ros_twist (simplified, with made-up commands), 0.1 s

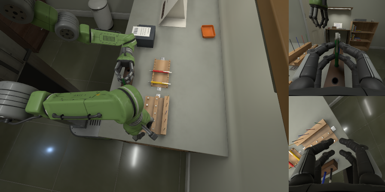R 519 -218 162, 11 -8 -99, -62 -79 0, 12, tips 18 -15 146, 18 14 147, -18 14 147, -18 -14 147. L 407 28 112, -1 -100 -1, -100 1 1, 5, tips 19 10 146, 18 -11 146, -18 -11 146, -18 11 146. Base. Camera 561 -295 716, -7 37 -93, 100 6 -5

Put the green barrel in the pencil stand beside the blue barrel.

right_twist: {linear: {x: 0.000, y: 0.000, z: 0.000}, angular: {x: 0.00, y: 0.00, z: 0.00}}
right_gripper: {position: 0.013}
right_thumb: {thumb_x: 0.000, thumb_y: 0.000, thumb_z: 0.000}
right_index: {index_x: 0.000, index_y: 0.000, index_z: 0.000}
right_middle: {middle_x: 0.000, middle_y: 0.000, middle_z: 0.000}
right_ring: {ring_x: 0.000, ring_y: 0.000, ring_z: 0.000}
left_twist: {linear: {x: 0.000, y: 0.000, z: 0.000}, angular: {x: 0.00, y: 0.00, z: 0.00}}
left_gripper: {position: 0.000}
left_thumb: {thumb_x: 0.000, thumb_y: 0.000, thumb_z: 0.000}
left_index: {index_x: 0.000, index_y: 0.000, index_z: 0.000}
left_middle: {middle_x: 0.000, middle_y: 0.000, middle_z: 0.000}
left_ring: {ring_x: 0.000, ring_y: 0.000, ring_z: 0.000}
cmd_vel: {linear: {x: 0.000, y: 0.000}, angular: {z: 0.00}}
